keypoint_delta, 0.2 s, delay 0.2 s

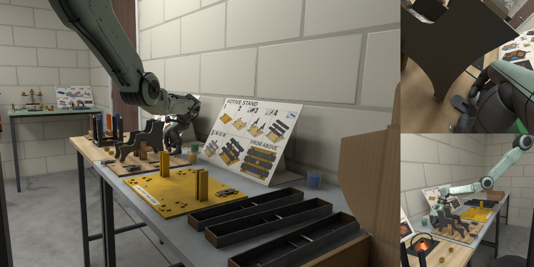R -120 325 1281, 0 100 0, -52 1 85, 21, tips 22 28 129, 23 85 130, 8 52 89, -14 49 80. Base. Camera 329, 0 18 98, 100 -1 0

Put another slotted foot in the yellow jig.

R498509499498500504503500496t500502500i500498500m500500500r500500500 B500500500
